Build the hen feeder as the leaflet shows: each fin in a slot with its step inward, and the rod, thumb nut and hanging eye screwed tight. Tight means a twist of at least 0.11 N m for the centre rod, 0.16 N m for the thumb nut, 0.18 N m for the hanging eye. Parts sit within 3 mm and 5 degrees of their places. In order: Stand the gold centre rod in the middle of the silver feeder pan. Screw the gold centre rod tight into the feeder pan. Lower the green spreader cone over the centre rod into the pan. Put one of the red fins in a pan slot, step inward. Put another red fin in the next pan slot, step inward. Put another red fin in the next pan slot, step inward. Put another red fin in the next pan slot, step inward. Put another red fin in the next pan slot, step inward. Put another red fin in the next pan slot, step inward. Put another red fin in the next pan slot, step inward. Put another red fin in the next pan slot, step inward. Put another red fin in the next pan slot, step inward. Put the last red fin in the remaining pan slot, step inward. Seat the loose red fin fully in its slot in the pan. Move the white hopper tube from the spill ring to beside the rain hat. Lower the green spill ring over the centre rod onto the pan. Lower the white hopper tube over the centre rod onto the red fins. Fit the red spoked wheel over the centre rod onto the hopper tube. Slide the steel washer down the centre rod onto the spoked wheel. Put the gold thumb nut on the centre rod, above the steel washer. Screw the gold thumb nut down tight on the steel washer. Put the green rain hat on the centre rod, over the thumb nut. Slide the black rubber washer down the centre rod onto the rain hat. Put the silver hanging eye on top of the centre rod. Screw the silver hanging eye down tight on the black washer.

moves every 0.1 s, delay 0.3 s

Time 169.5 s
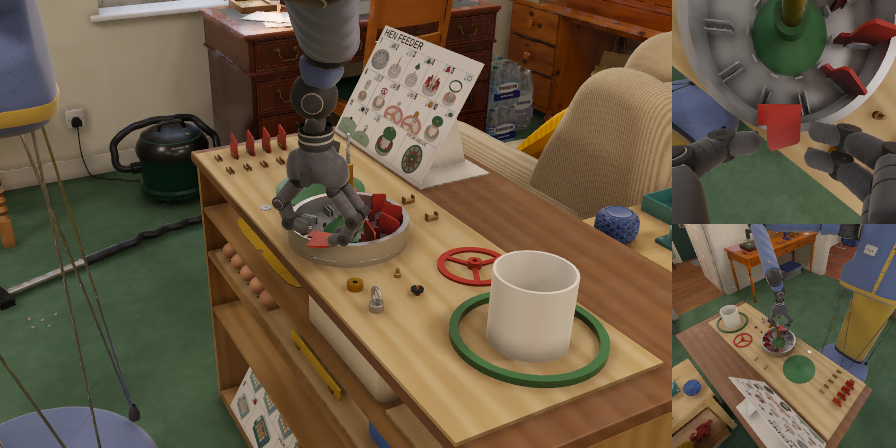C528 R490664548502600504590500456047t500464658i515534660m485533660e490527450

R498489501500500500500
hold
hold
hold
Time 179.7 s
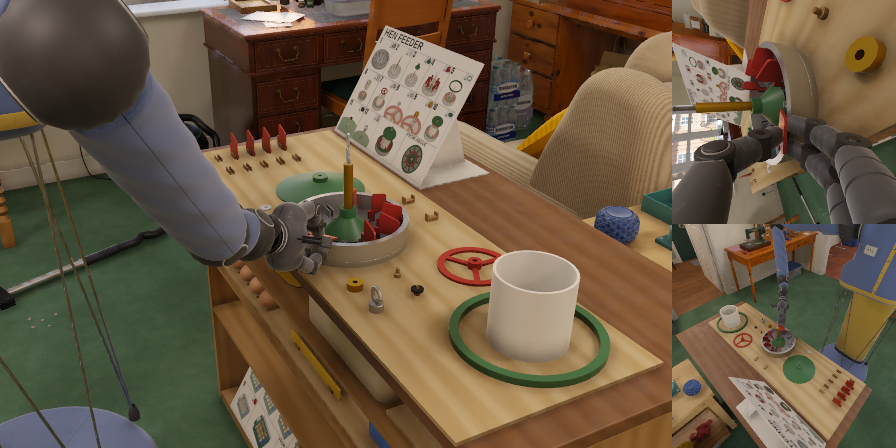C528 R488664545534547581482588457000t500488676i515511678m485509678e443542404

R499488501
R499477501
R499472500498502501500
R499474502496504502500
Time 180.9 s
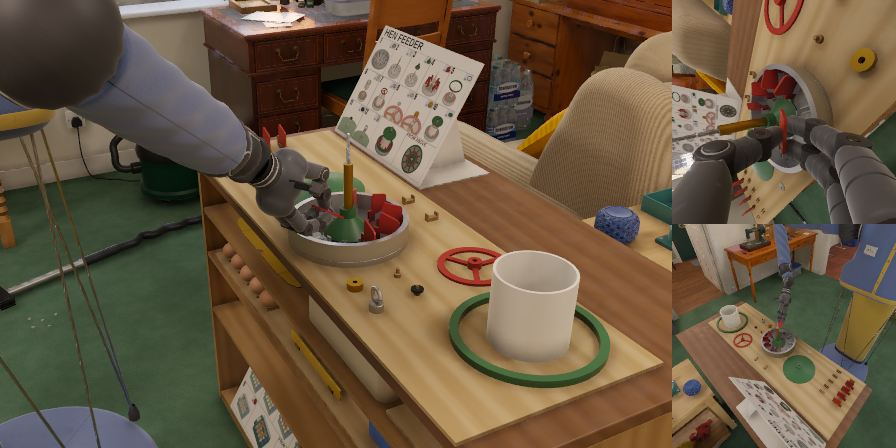C528 R490650548546568558457573448000t500488677i515510678m485509678e441538402

R504497506491514511500e551496541
R505497505490515511500
R506498506490516512500
R506498507491517514500
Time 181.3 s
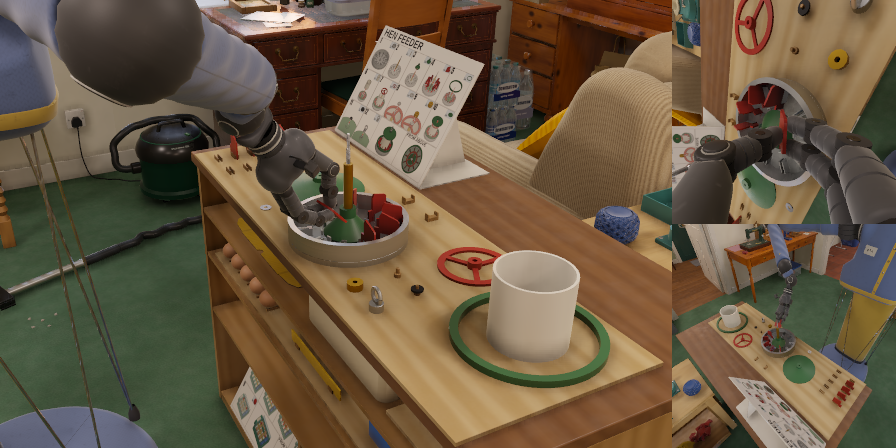C528 R492649549546581537436559450000t500488677i515510678m485509678e456539412

R507498506491519516500
R507498506491521518500
R509499508491526523500
R510500509492529527500
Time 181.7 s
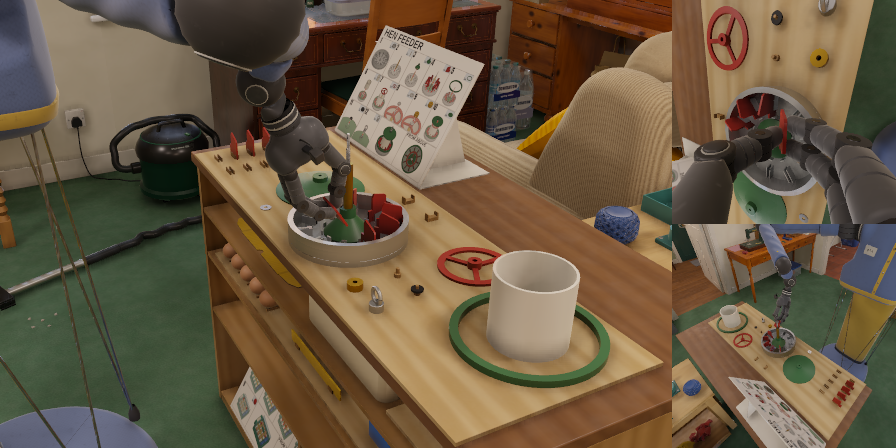C528 R494649551537591520418542461000t500488677i515510678m485509678e476537431

R510501509495527526500e519488531
R507504506498522521500e512486519
R505508504499515513500e507492512
R501510501500507507500
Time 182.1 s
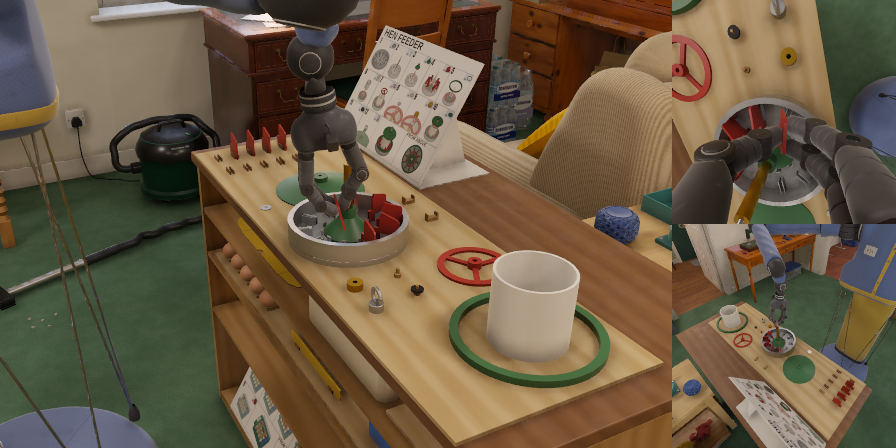C528 R498649553510599502401510491000t500488677i515510678m485509678e490533450

R499507501500503503500
hold
hold
R498500501
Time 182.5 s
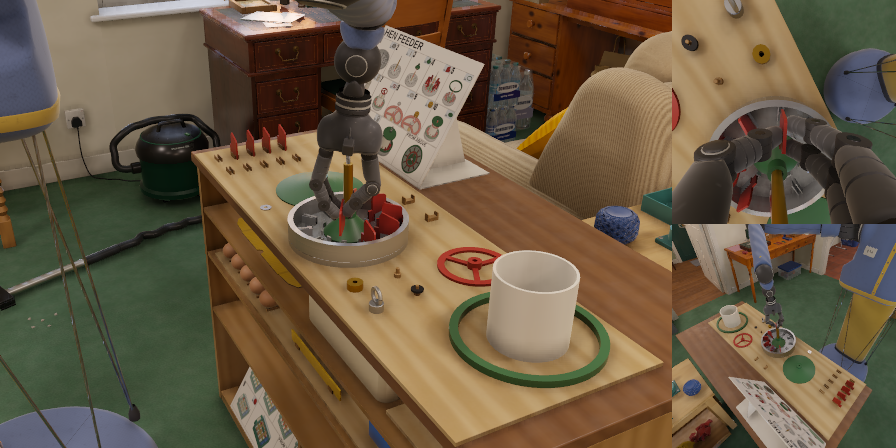C528 R500653555489599500401489513000t500488677i515510678m485509678e493530456

R498504501500500499500
R498508502500501498500
R498510502501501498500
R498511501
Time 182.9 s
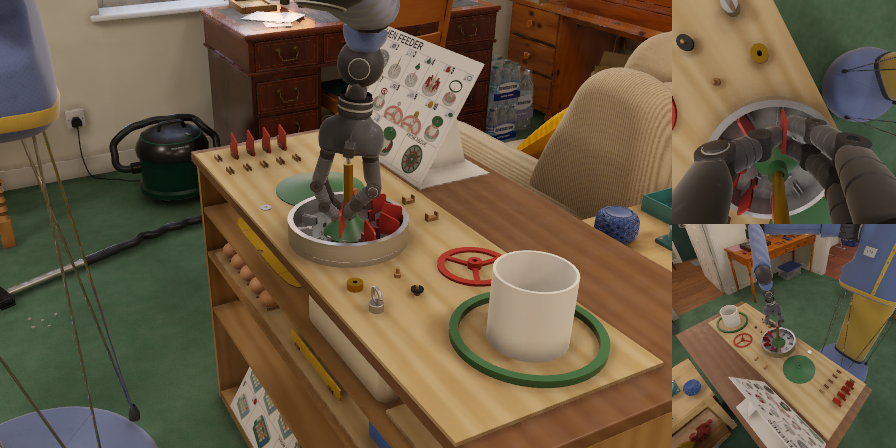C528 R500654555488599500402488514000t500488677i515510678m485509678e494530456

R498511499
R498511499
R499511500
R499510501
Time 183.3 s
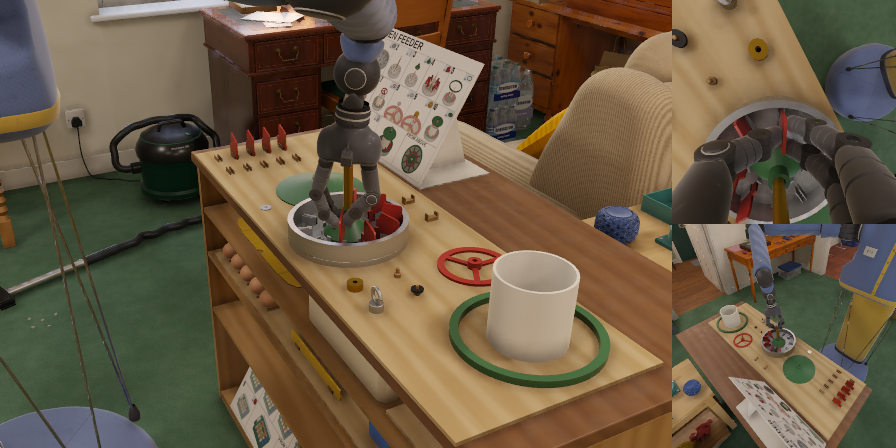C528 R500658555490600501402490515000t500488677i515510678m485509678e494532456

R499506501
hold
hold
R499499500
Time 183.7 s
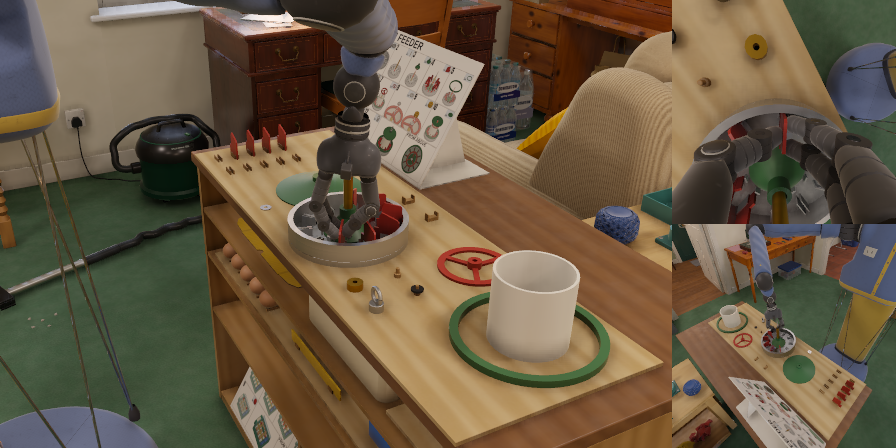C528 R500663555490600501402490515000t500488677i515510677m485509678e494535457

hold
hold
hold
hold
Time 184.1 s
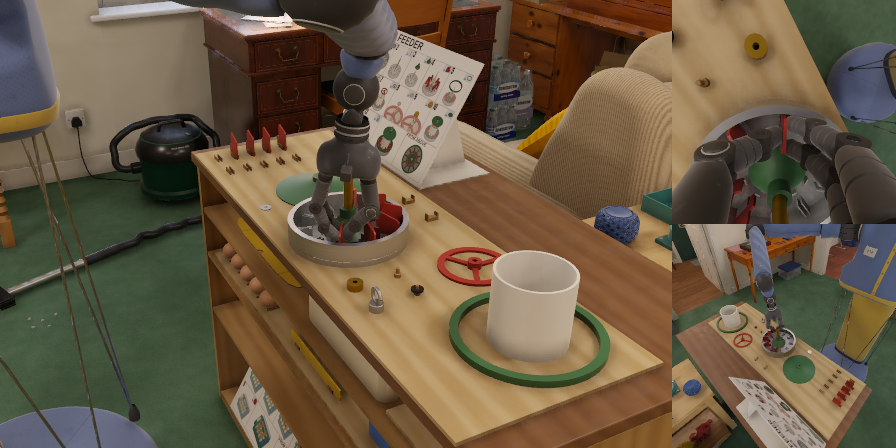C528 R500664555490600501402490515000t500488677i515510677m485509678e494536457

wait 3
Rt500511495i500493497m500492497
Rt500505498i500496499m500496499
R498499501t500499500i500501500m500501500
Rt500498500i500501500m500502500
R499498501t500497500i500503500m500503500
R499489501t500497500i500504500m500504500
R498479501t500496500i500505500m500505500
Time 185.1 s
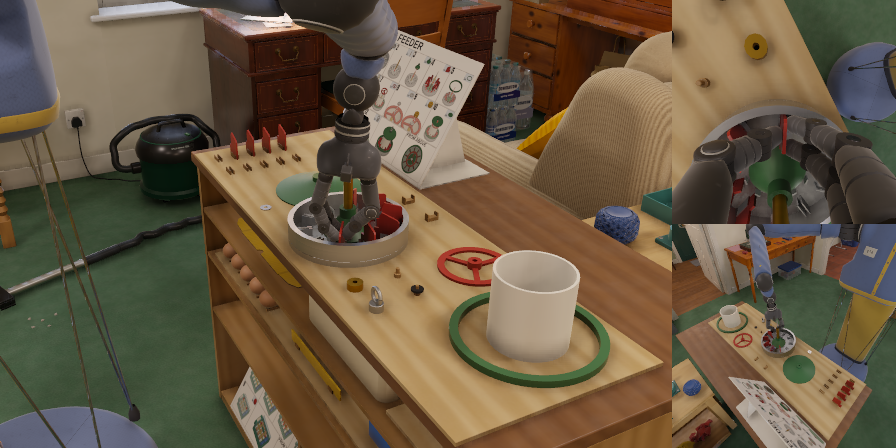C528 R500664555490600501402490515000t500487677i515511678m485510678e494536457

R493474501i500503500
R486475503499498499500i500502500
R472482507499496499500
R459490513500495500500m500501500e505497509
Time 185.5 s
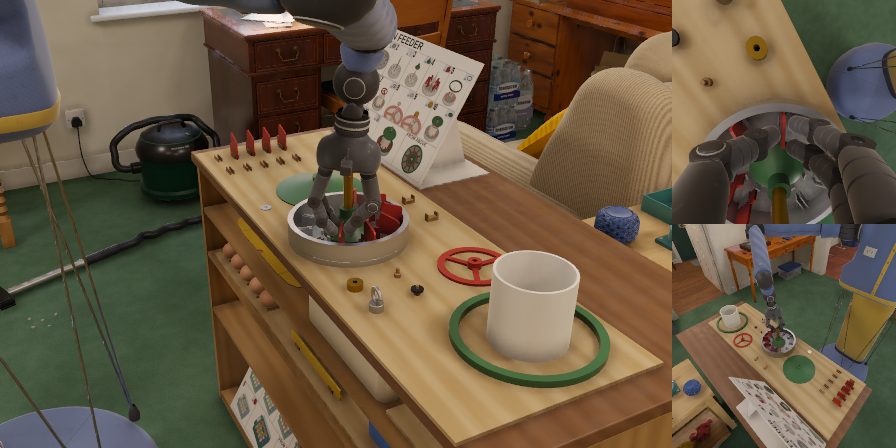C528 R500660555490600501402490515008t500484677i515515678m485514678e493534456

R457496522500494500500
R461498533500493499500
R467499546499493499500
R470500555499493500500e524505563
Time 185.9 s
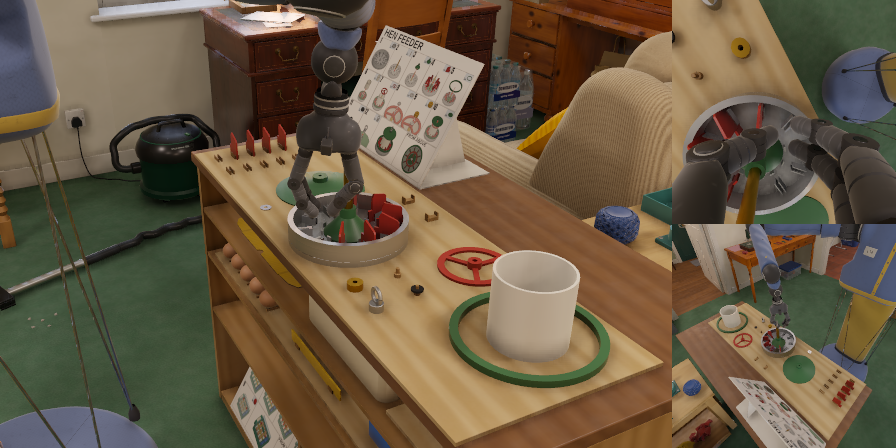C528 R489653558492600501401492511012t500482677i515517678m485516678e494531457

R474500560500493500500e521504568
R475499560501492499500e517503566
R475499560501492499500e513505569
R475500560501492499500e509506570
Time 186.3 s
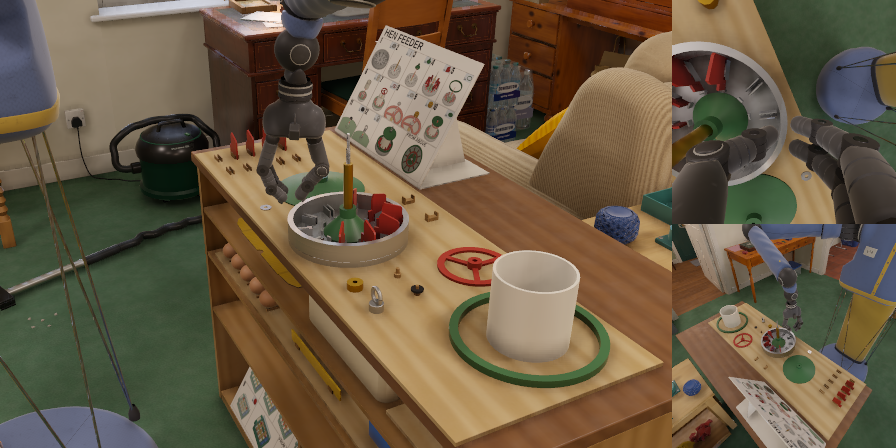C528 R475653576493600499400493501012t500482677i515517678m485517678e503533479

R477498560501492499500e505504569
R476500560501492499500e502504567
R476500560501493498500
R475499561501493498500
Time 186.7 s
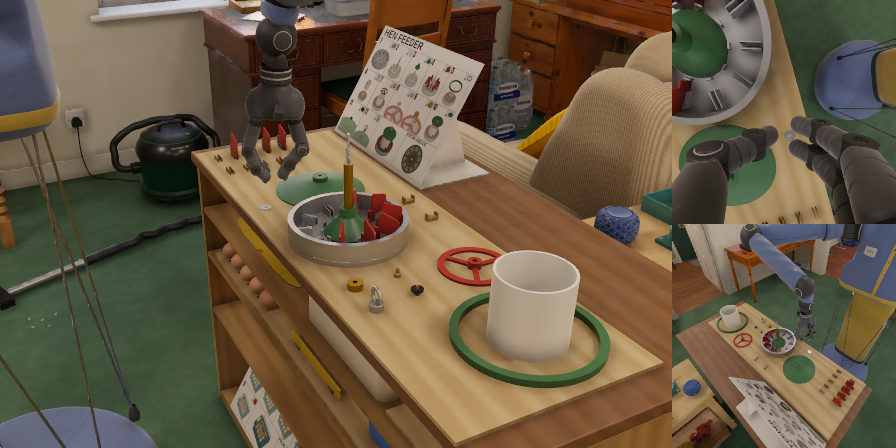C528 R466653601494600499401494489013t500482677i515517678m485517678e510534510

R475499560501492499500
R476500560501492499500e488502563
R476500561501492499500
R476499560501493498500e482499561
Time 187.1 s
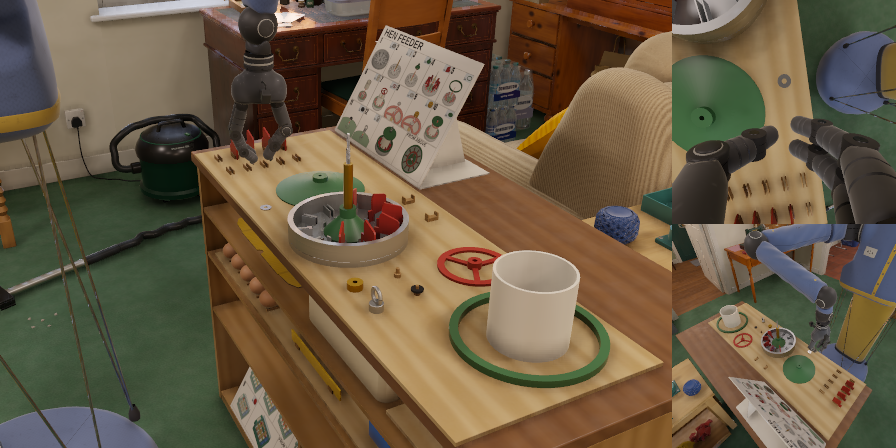C528 R457653627497600498402496479013t500482677i515517678m485517678e509535540

R476500558501493498500
R476500557501493499500e476479561
R478501553502493499500e473464558
R482501548502494498500e475473549
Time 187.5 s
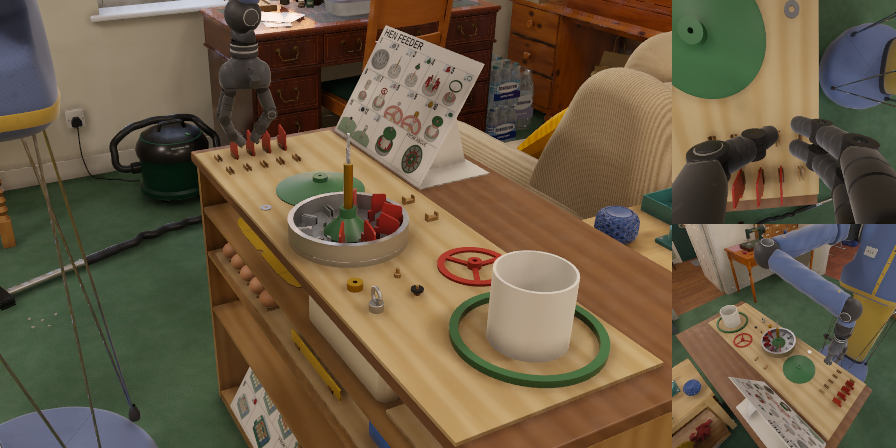C528 R447654652498600498405497468013t500482677i515517678m485517678e503536568

R487504534501496499500e483495533
R492508520501497500500
R497506509
hold
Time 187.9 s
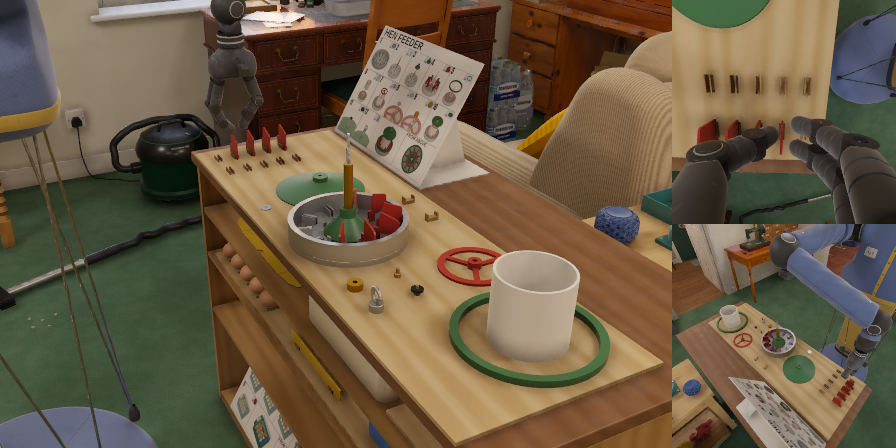C528 R439654675500600499409500458013t500482677i515517678m485517678e492526593

hold
hold
hold
hold
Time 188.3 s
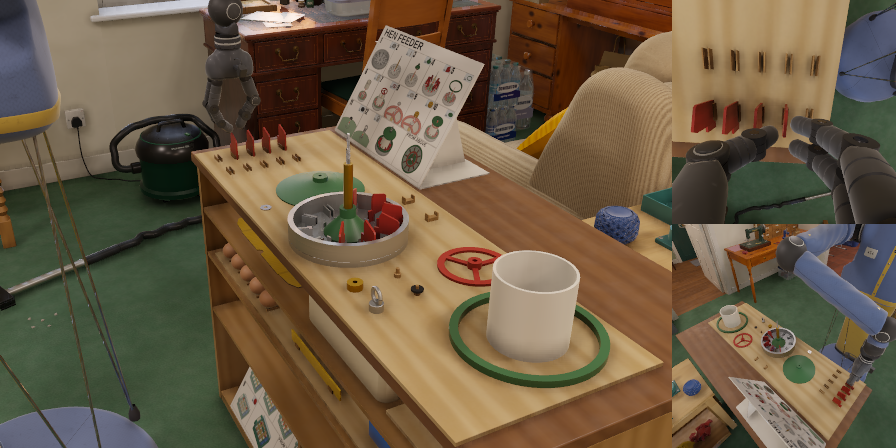C528 R437657681500600500410500456013t500482677i515517678m485517678e489527598

R499500500
hold
hold
hold
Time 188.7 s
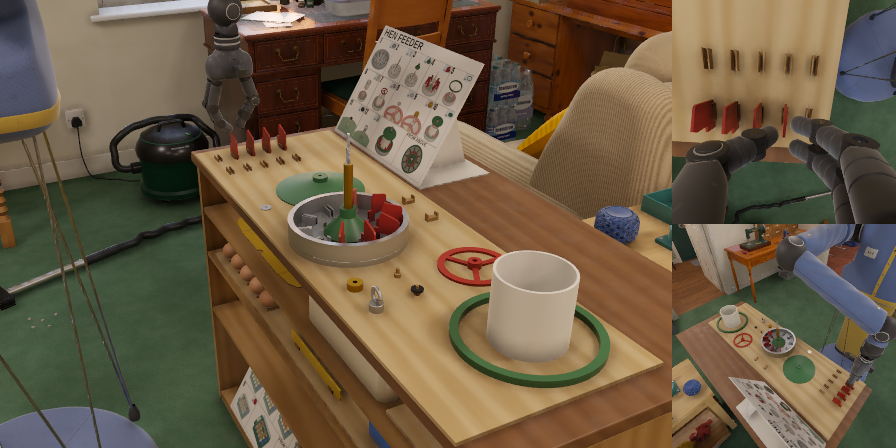C528 R437657681500600500410500456013t500482677i515517678m485517678e489527598

R499509500500501500500
R499518500500503500500
R498522500
R498518500e497511503
R499510500
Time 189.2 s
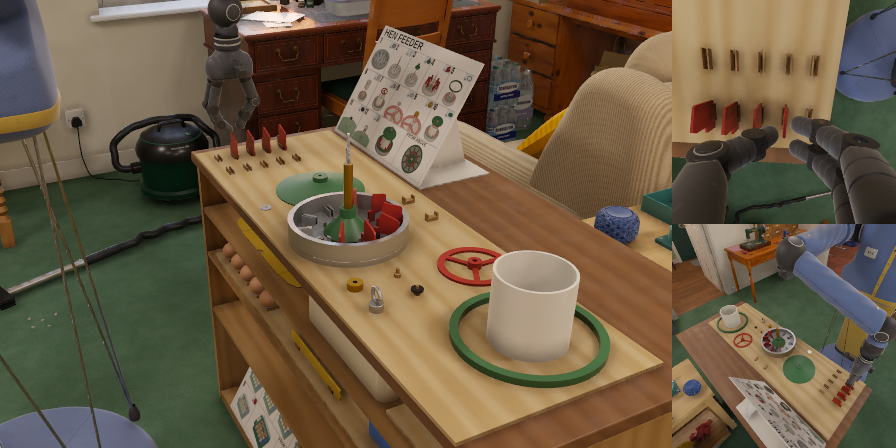C528 R437658681500600500410500456013t500482677i515517678m485517678e489528598

hold
hold
R499498500
hold
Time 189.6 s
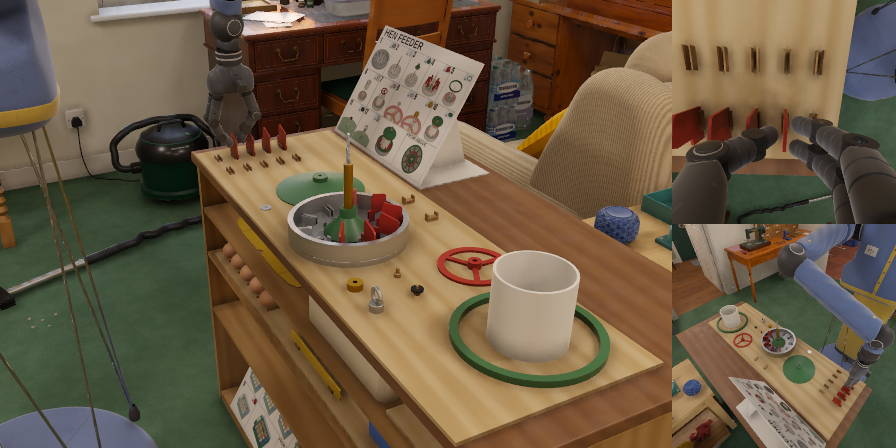C528 R437666681500600500409499458013t500482677i515517678m485517678e488533599

hold
Rt500505500i500496500m500495500
hold
Rt500505500i500496500m500495500
Rt500505500i500495500m500494500
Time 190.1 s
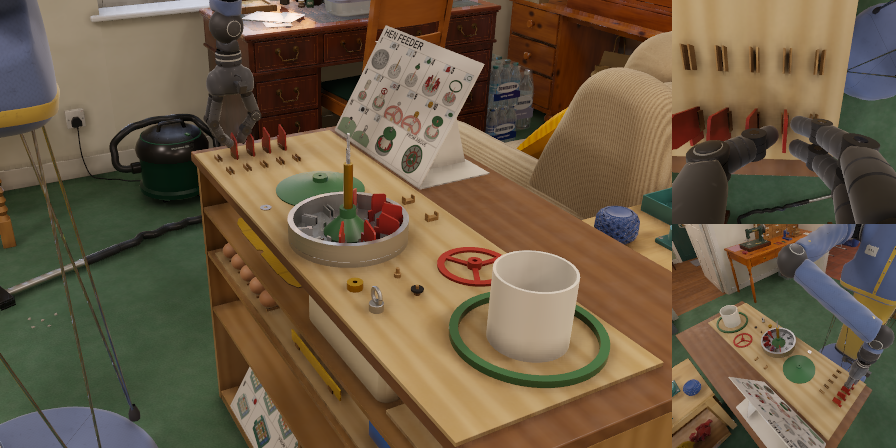C528 R437666681500600500409500458013t500482677i515517678m485517678e488533599

Rt500505500m500494500
Rt500500499i500499500m500499499
Rt500505498i500497499m500496498
Rt500510495i500494497m500493496
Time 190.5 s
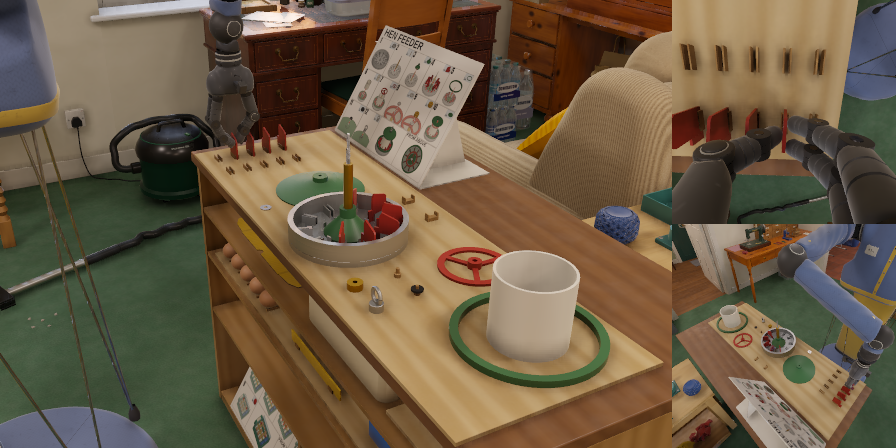C528 R437666681500600500409500458002t500487677i515512678m485512679e488533599

Rt500513494i500492496m500490496
R499497500
R499489500i500492497
R499479500t500511495
